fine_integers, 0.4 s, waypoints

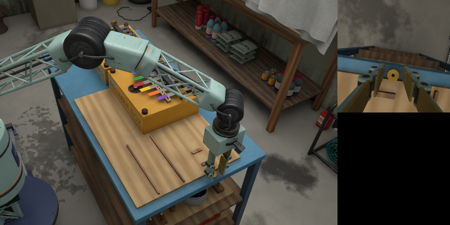R 791 -653 42, 0 0 -100, -100 -2 0, 45. Base. Camera 206 -1215 1072, 39 62 -68, 86 -51 3
79149,-65339,4194,-22484,21931,100,4542,0,0,0

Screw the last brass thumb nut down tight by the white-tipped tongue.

79154,-65349,2774,-22481,21934,-8,4538,-4,21,0
